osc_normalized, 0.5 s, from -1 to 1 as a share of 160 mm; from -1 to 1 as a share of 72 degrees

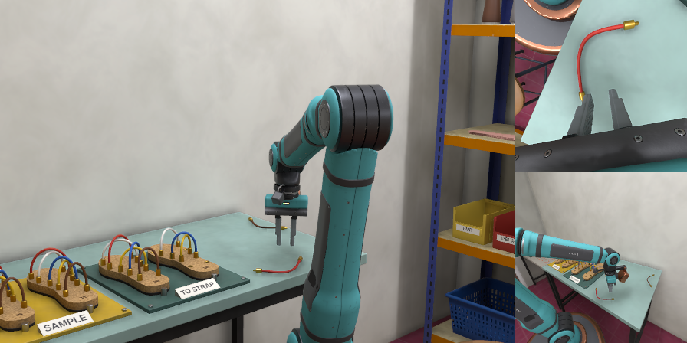R 359 -150 60, -2 2 -100, 68 73 1, 24. Camera -980 1003 627, 77 -61 -21, -62 -79 1

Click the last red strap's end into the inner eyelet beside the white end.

[-0.045, -0.090, -0.068, -0.011, -0.004, -0.107, 0.56]
